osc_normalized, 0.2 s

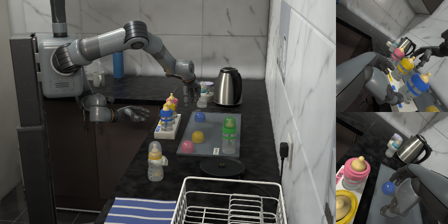R 635 -42 123, -2 1 -100, 63 78 0, 68, tips 17 5 123, 27 89 125, 6 89 125, -13 40 67. L 403 -93 87, 90 -34 -26, -36 -93 0, 64, tips 17 -6 124, 27 -87 125, 6 -87 125, -13 -40 67. Base. Camera 138 -1927 727, 19 93 -32, 98 -20 -1

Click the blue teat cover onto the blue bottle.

[0.206, 0.134, -0.146, 0.000, -0.002, -0.172, -0.42, 0.000, 0.000, 0.000, 0.000, 0.000, 0.000, 0.000, 0.000, 0.000, 0.000, 0.000, 0.000, 0.000, 0.000, 0.000, 0.000, 0.000, 0.000, -0.34, 0.000, 0.000, 0.000, 0.000, 0.000, 0.000, 0.000, 0.000, 0.000, 0.000, 0.000, 0.000, 0.000, 0.000, 0.000]
